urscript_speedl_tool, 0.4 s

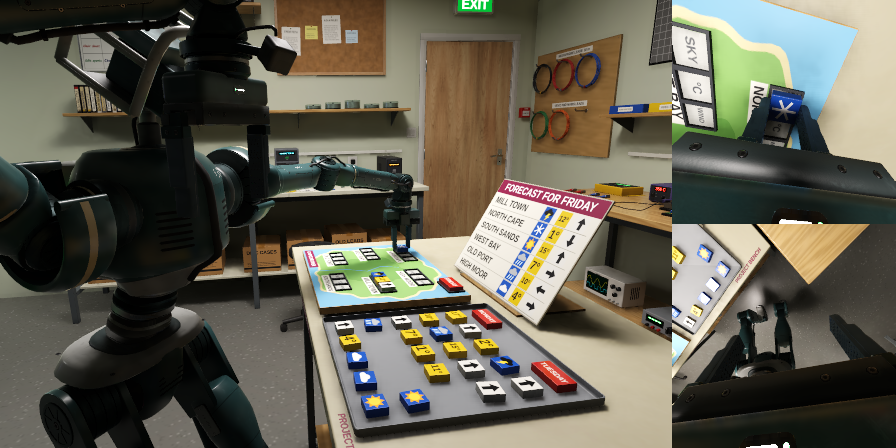R -117 67 455, 0 100 0, -40 0 -92, 110. L 211 387 1393, 1 100 -1, 99 0 15, 35. Base. Camera 433, 0 22 98, 100 2 0

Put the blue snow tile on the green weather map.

speedl(in_tool([0.000, 0.000, 0.000, 0.00, 0.00, 0.00]), a=5) # right
rq_move(0) # right
speedl(in_tool([0.001, 0.000, 0.010, 0.00, 0.00, 0.00]), a=5) # left
rq_move(193) # left
set_base([0.000, 0.000, 0.000])
